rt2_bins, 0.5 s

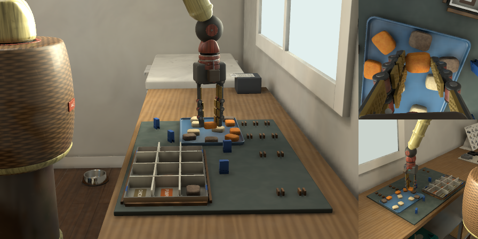R 606 103 82, 1 0 -100, -95 -31 0, 40. Camera 583 -1283 487, -5 96 -28, 100 5 -2

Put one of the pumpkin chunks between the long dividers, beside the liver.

0 105 40 132 129 129 202 182
